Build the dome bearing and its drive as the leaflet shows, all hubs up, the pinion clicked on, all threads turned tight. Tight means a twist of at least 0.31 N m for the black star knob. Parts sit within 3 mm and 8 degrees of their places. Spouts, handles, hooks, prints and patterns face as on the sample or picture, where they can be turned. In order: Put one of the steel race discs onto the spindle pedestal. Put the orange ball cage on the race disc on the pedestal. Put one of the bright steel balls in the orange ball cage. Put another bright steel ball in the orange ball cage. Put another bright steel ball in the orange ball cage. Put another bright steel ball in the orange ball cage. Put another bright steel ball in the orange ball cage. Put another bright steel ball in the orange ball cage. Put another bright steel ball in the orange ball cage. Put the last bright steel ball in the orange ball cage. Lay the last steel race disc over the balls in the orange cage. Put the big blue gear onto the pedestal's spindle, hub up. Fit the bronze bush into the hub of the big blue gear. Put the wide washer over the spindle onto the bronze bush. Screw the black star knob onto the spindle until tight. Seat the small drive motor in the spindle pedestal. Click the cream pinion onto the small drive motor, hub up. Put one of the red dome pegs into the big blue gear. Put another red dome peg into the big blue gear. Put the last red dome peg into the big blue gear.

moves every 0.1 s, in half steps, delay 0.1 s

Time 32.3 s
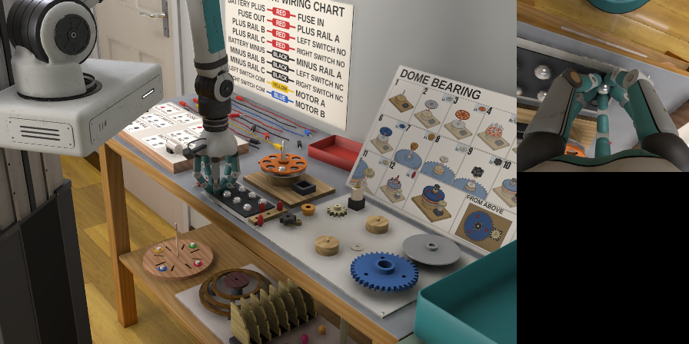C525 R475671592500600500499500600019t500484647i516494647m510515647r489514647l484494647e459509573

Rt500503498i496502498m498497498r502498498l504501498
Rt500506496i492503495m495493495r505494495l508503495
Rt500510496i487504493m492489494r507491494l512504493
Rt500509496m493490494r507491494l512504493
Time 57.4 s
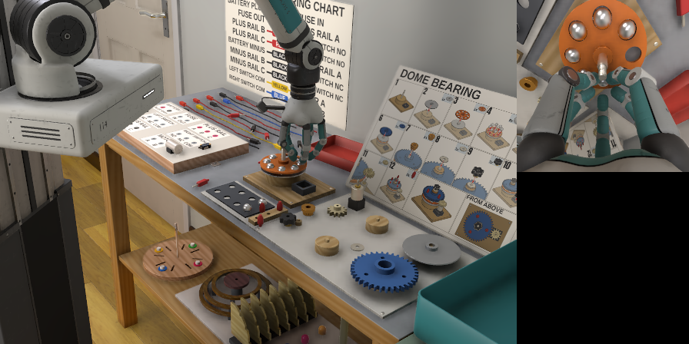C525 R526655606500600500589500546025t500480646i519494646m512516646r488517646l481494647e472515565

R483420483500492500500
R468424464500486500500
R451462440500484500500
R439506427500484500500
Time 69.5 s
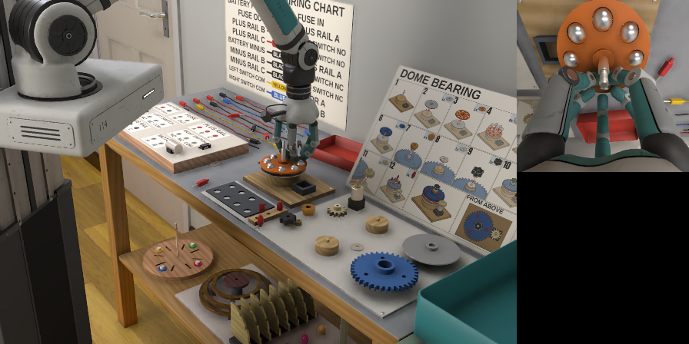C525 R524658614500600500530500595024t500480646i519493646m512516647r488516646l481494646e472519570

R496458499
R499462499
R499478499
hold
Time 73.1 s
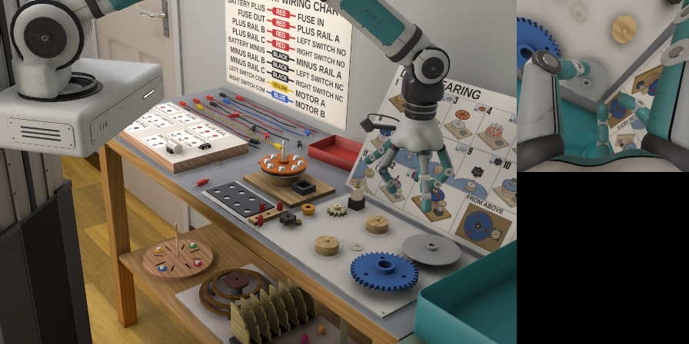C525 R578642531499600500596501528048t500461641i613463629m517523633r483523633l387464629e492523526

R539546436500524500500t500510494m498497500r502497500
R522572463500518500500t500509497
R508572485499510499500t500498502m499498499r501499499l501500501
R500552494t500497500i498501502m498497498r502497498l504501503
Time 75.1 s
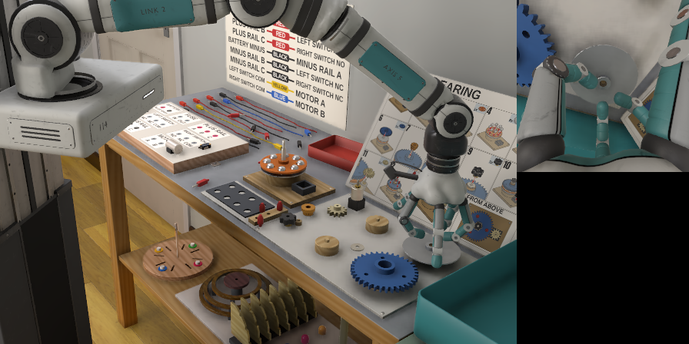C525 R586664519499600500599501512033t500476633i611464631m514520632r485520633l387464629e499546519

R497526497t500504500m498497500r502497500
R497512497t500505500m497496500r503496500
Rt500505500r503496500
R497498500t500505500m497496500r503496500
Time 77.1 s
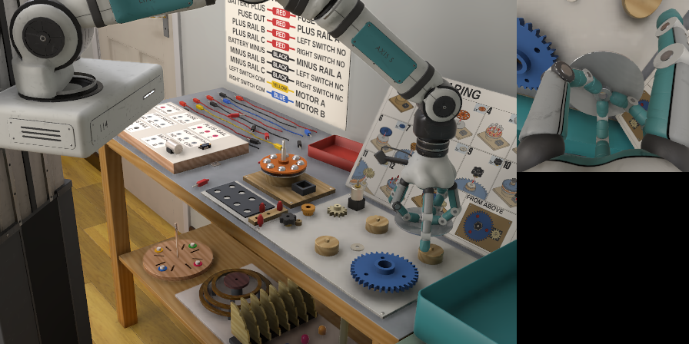C525 R580656526500600500599500511018t500484632i595469642m510515632r489514632l407470643e497536522

R431480580i496501502
R431480580
R431480580
R432480582
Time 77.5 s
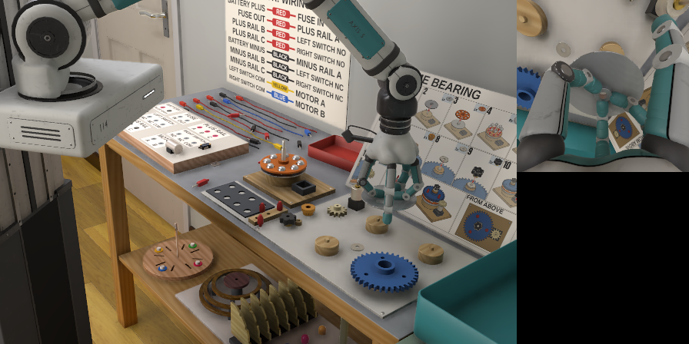C525 R566652545500600499599500511018t500484632i591470645m510515632r489514632l411471645e491523531

R434482580
R432482579
R431480580
R432480582
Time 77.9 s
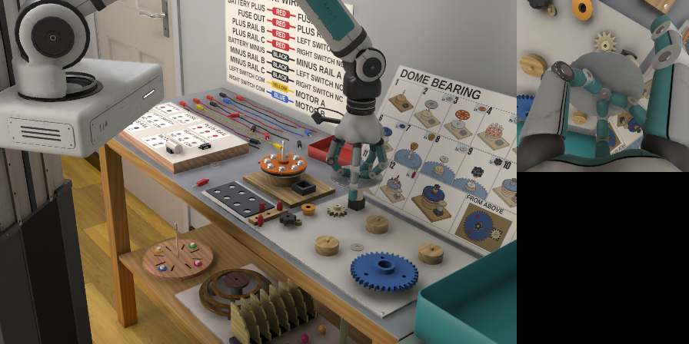C525 R551649563500600499599500511018t500484632i590471645m510515632r489514632l411471645e484514541

R434480580
R432480579
R431480580
R432482582
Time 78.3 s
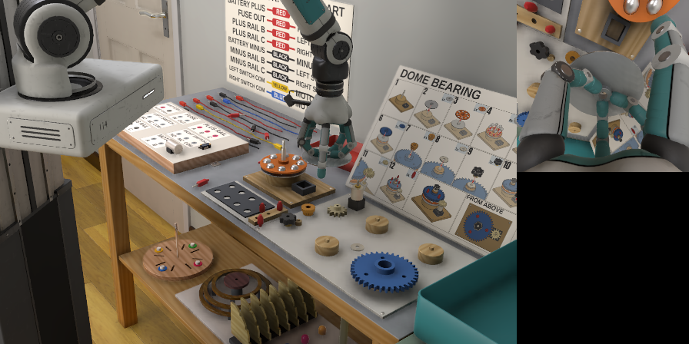C525 R537645581500600499599500511018t500484632i590471645m510515632r489514632l411471645e476508550

R432482582
R434482580
R433486577
R444498563
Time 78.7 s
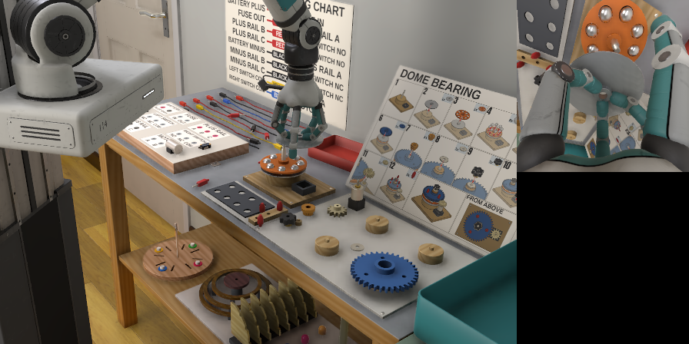C525 R522642600500600499599500511018t500484632i590471645m510515632r489514632l411471645e468504558

R464514540
R483520519
R492510506
hold
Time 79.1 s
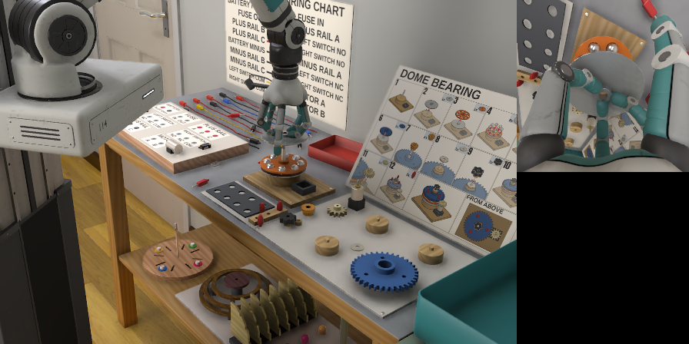C525 R516645608500600499599500511018t500484632i590471645m510515632r489514632l411471645e464505564

hold
hold
R500500497
R498508496
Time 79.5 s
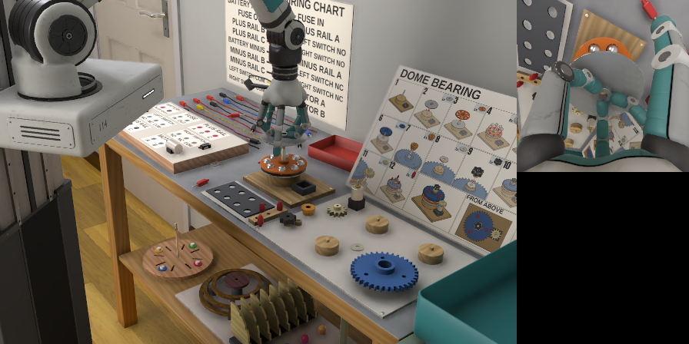C525 R516645608500600499599500512018t500484632i590471645m510515632r489514632l411471645e465506564

R497520497
R497532497
R499542499501500499500
R499544499
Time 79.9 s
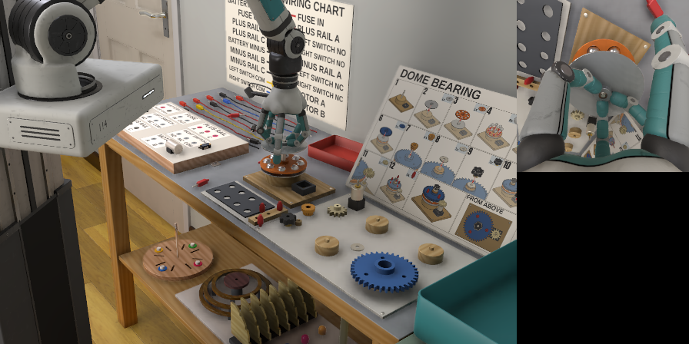C525 R516652607500600500599500511018t500484632i590471645m510515632r489514632l411471645e466508566

R497538497
R499528499t500512491i499500500m492490492r509491491
R499514499t500504497m497496497r503497497
R499504499t500499500i501500500m500501500r500501500
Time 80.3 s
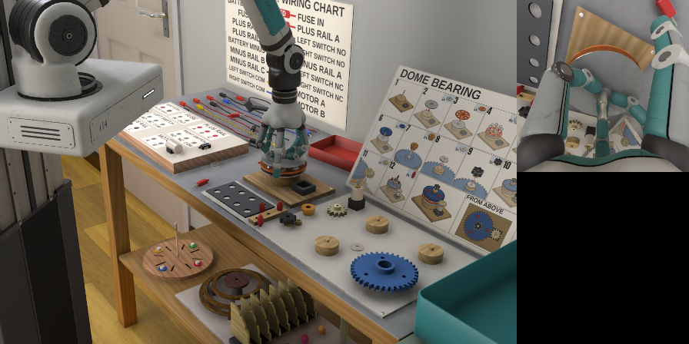C525 R516660608500600500599500511018t500484632i589471645m511514632r489514632l411471645e469514568

Ri501500500
Rt500499500m501501500r499501500
Rm501501500
Rt500497500m502503500r498502500
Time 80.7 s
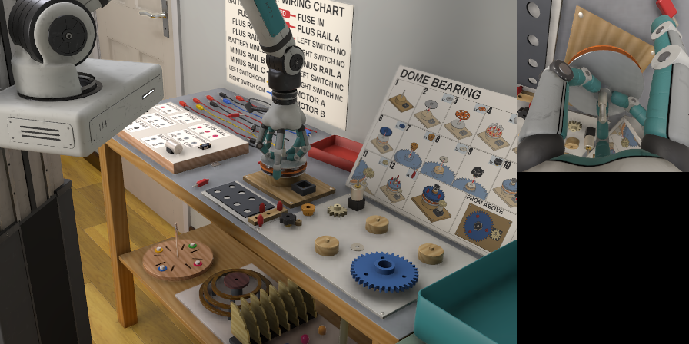C525 R516660608500600500599500511022t500482632i590471645m512516632r488515632l411471645e470515568

Rt500493500i507498496m503505500r497505500l492498496
Rt500492500i513496492m502504500r498504500l487496493
R497500497t500496500i516495490m501502500l487496492
Ri513496491l487496491
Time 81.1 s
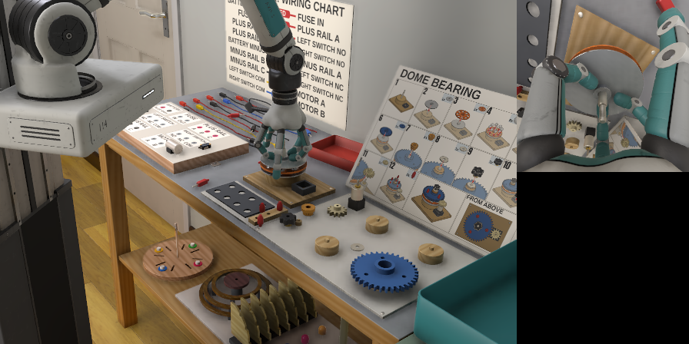C525 R516660608500600500599500511032t500475632i599468640m514520632r486519632l402468640e470515568

Ri510497492l489497492
Rr499501501l492498494
Rm500500501l495499496
Rt500501501i502499498l498499498
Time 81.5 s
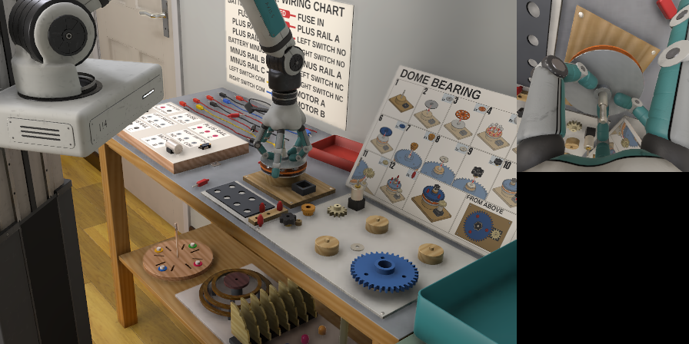C525 R516660608500600500599500511033t500475632i611464631m514520632r486519632l389464631e470515568

R497492497i502499498
R497480497
R501462493t500496500m503503500r498503500
R503442484t500493500m504505500r496505500
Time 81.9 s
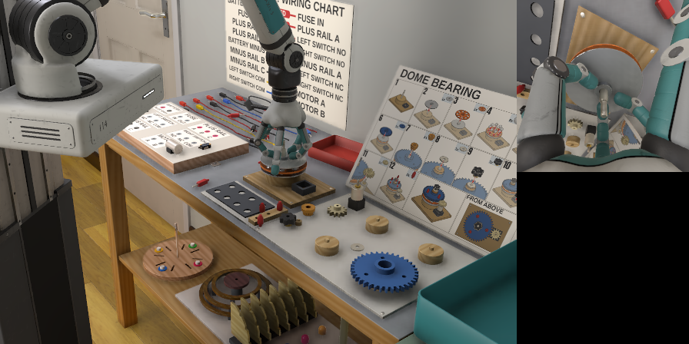C525 R515657607500600500599500512033t500476633i613463629m514520633r485520633l388463630e469513568

R512438463
R525448433r498503500
R533466412
R537486402
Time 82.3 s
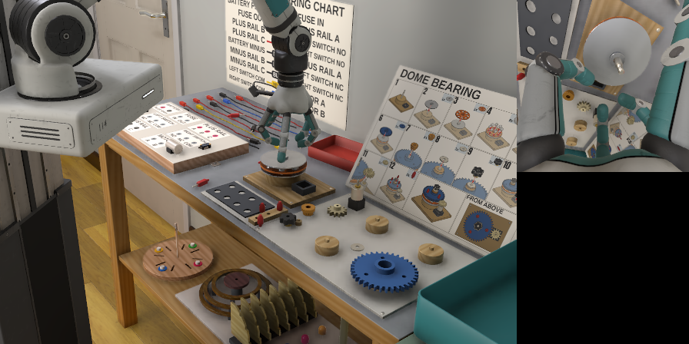C525 R520646597500600500599500511045t500469633i613463629m518525633r482525633l388463630e467505560

R538498400
R538502400
R538500400
R537500399500498500500
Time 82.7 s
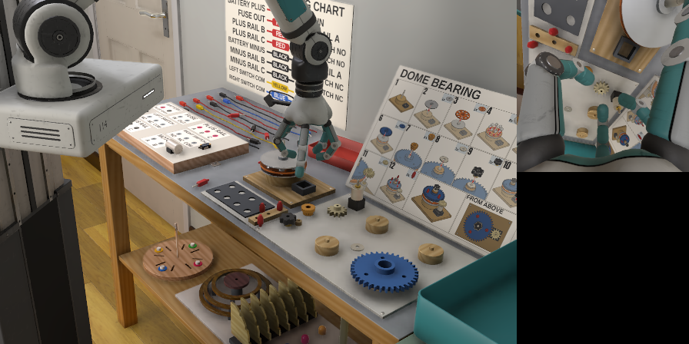C525 R529646575500600501599500511046t500469633i613463629m518525633r482525633l388463630e471502549

R537500399
R537502399
R537502402
R537500402
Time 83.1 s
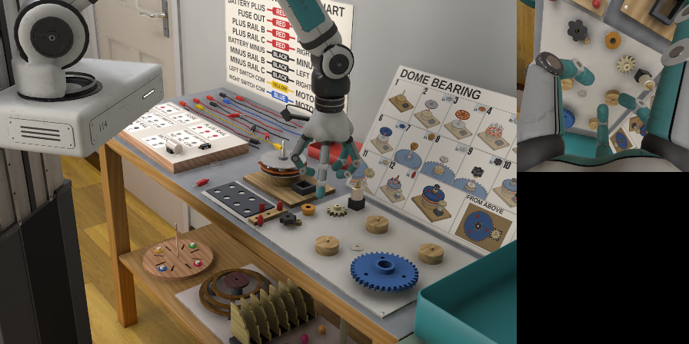C525 R537646552500600501599500512046t500469633i613463629m518525633r482525633l388463630e476503537

R537500399
R537500399
R538500400499498499500
R537502402
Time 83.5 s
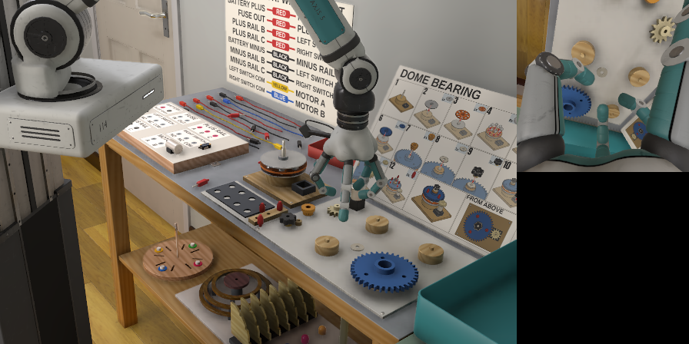C525 R546647530500600501599500513046t500469633i613463629m518525633r482525633l388463630e480505526

R536502400
R537502399
R536510406
R531526415
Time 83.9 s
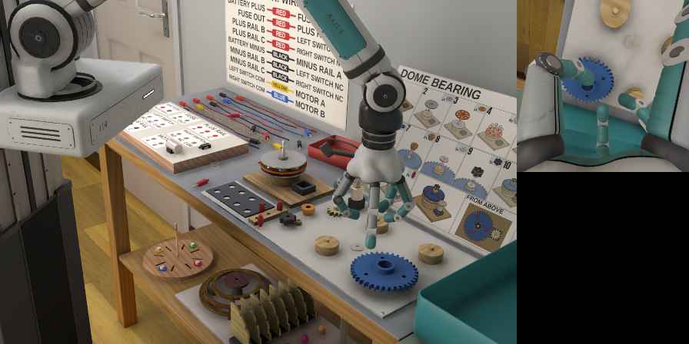C525 R555648508500600501599500513046t500469633i613463629m518525633r482525633l388463630e484510515

R522540439
R508546473
R500534494
R497514500
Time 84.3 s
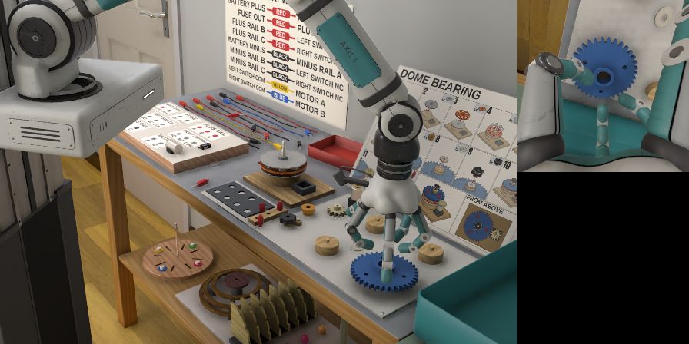C525 R559657498500600501599500513046t500469633i613463629m518525633r482525633l388463630e489519508

hold
hold
hold
R500522500
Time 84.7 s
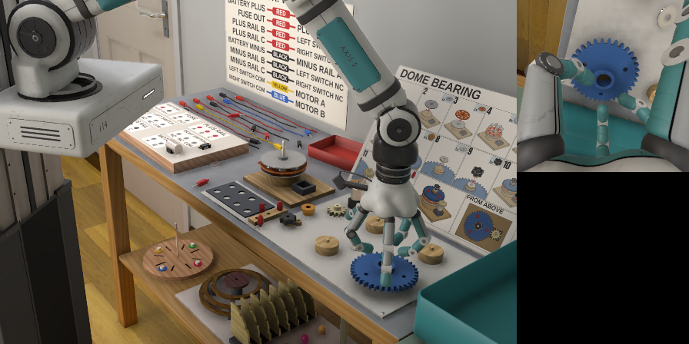C525 R559658498500600500599500513046t500469633i613463629m518525633r482525633l388463630e490520508

R500544500
R497548500
R499534499m498498500r501498500
R496518499t500503500m497496500r503496500
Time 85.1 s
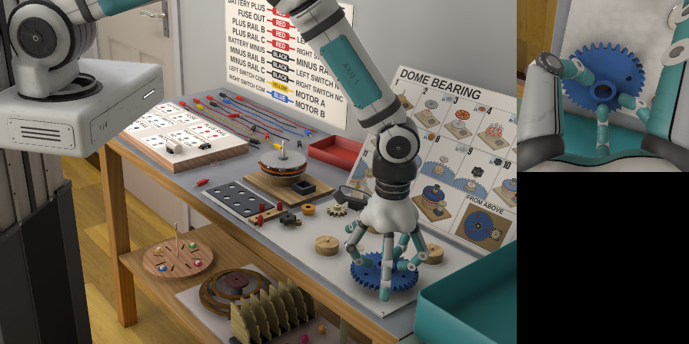C525 R559666498500600500599500513046t500469633i613463629m518525633r482525633l388463630e492526508

R496506499m497495500r503496500
R499500499m497495500r503496500
Rt500504500m497496500r503496500
Rt500506500m496496500r503496500
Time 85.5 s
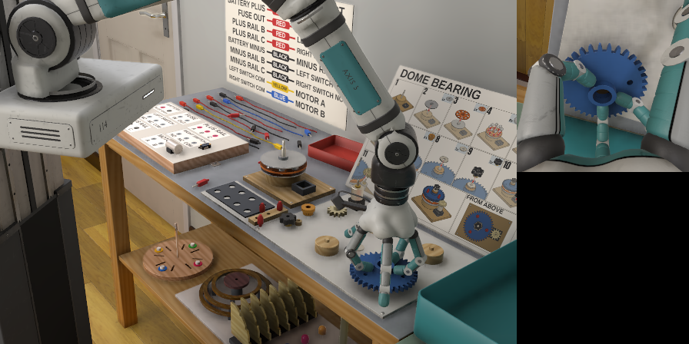C525 R559668498500600500599500513036t500472633i613463629m515519633r485520633l388463630e493527507

Rm500501500r501500500
Rt500505496i499501501m496496496r504496496l501500501
Rt500510492i496501504m493490492r507490492l504501503
Rt500514489i493502506m490486489r510486489l507502506
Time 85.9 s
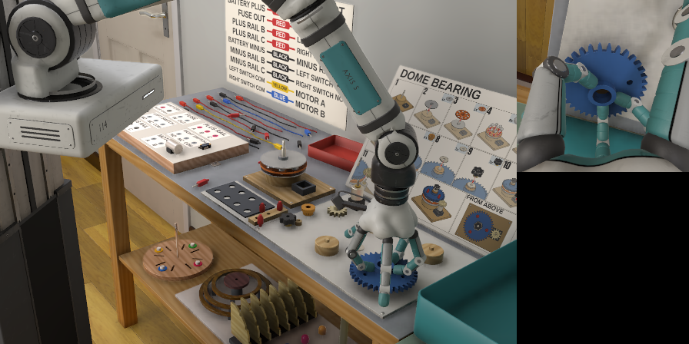C525 R559668498500600500599500513032t500475632i612464630m514519633r486520633l388463630e493527507

Rm491488490r509488490l506502505
R499496499t500515490i494502505m491487491r510487491l506502505
R499488499i494502505l506502505
R499476499i494502505l506502504
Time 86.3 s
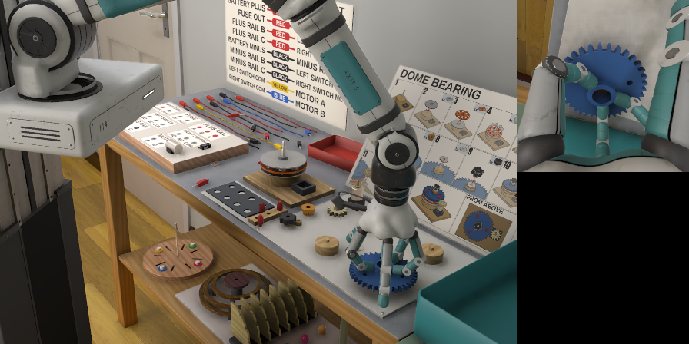C525 R559668498500600500599500513031t500476632i605466636m513518632r486519632l396466636e493528507

R497464500i495502504m491488490r510487490l506502504
R495456503
R490450518l505502503
R482450538500504500500
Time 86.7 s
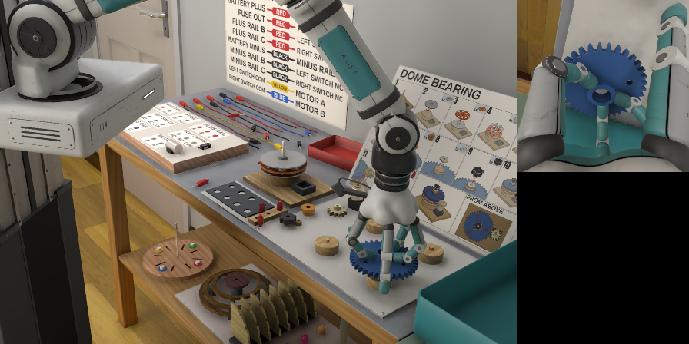C525 R558660499500600500599500513031t500475632i600468640m513518633r486519633l402468641e491522508

R471462568500506500500
R461474591500508500500l503501502
R457480599500508500500
R457482599500508500500
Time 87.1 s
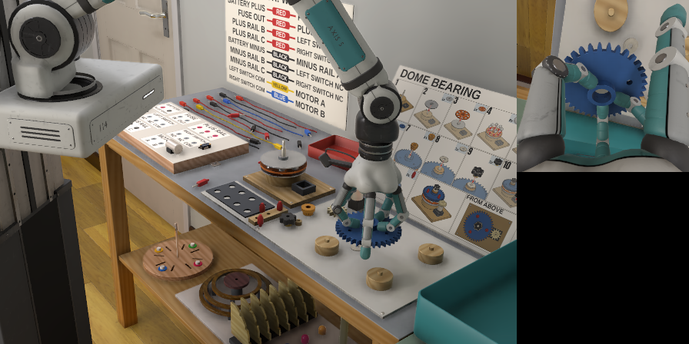C525 R552653516501600500600499508031t500475632i599468641m513518633r486519633l406469643e486513516

R456482600501508501500
R457480599501508501500
R457482599501508501500
R456482600500506500500
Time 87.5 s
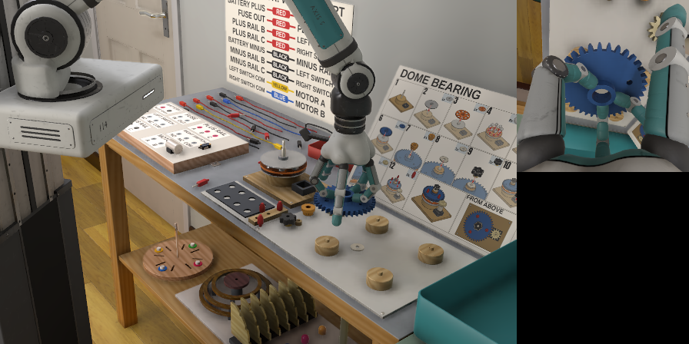C525 R543649538500600500600500502031t500475632i599468641m513518633r486519633l407470644e481507528

R457482602500506500500
R459482600501508501500
R457482599501508501500
R457480599503508500500
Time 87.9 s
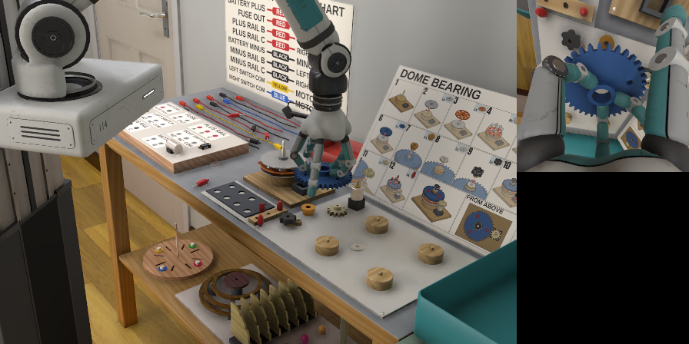C525 R534646561500600499600500496031t500475632i599468641m513518633r486519633l407470644e476503539

R457480599503508500500
R457482599500508500500
R459482600500508500500
R459482600501506501500
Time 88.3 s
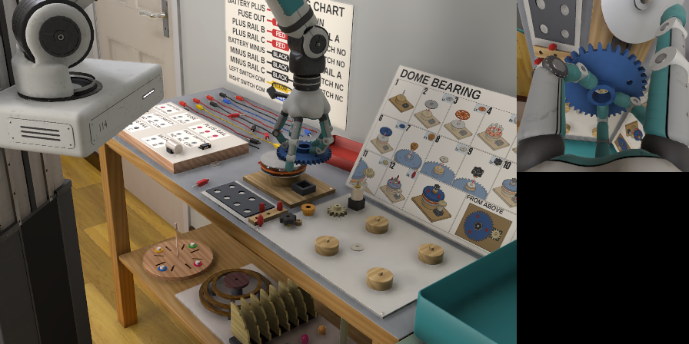C525 R525642583500600499600500490031t500475632i599468641m513518633r486519633l407470644e469501550

R459484597501506501500
R460492590501508499500
R470506567501506499500
R481520539501504501500
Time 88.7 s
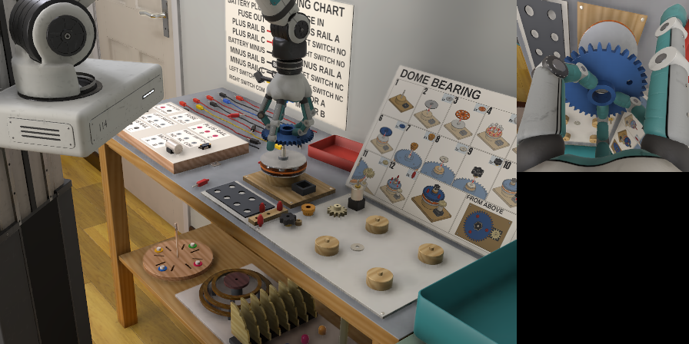C525 R517641604500600499599499485031t500475632i599468641m513518633r486519633l407470644e464502560

R491516516
R497504503
hold
hold
